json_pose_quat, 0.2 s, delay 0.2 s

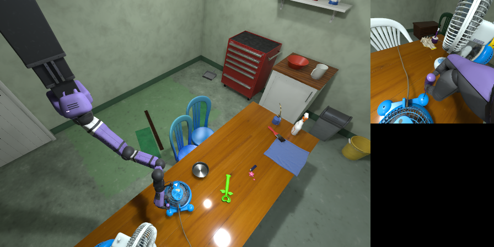R 632 104 996, 33 23 -91, 45 -89 -6, 1, tips 16 31 121, 16 63 122, 7 32 70, -8 28 64, -17 31 56. Base. Camera 967 -40 2238, -48 44 -76, 68 73 0
{"arm": {"position": [0.632, 0.104, 0.996], "rotation": [0.078, -0.953, -0.219, -0.192], "gripper": 0.001, "thumb": [0.016, 0.031, 0.121], "index": [0.016, 0.063, 0.122], "middle": [0.007, 0.032, 0.070], "ring": [-0.008, 0.028, 0.064], "little": [-0.017, 0.031, 0.056]}, "base": [0.000, 0.000, 0.000]}

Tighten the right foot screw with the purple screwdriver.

{"arm": {"position": [0.631, 0.105, 0.999], "rotation": [0.115, -0.893, -0.394, -0.182], "gripper": 0.000, "thumb": [0.021, 0.068, 0.101], "index": [0.024, 0.023, 0.103], "ring": [-0.008, 0.029, 0.063], "little": [-0.016, 0.031, 0.057]}}
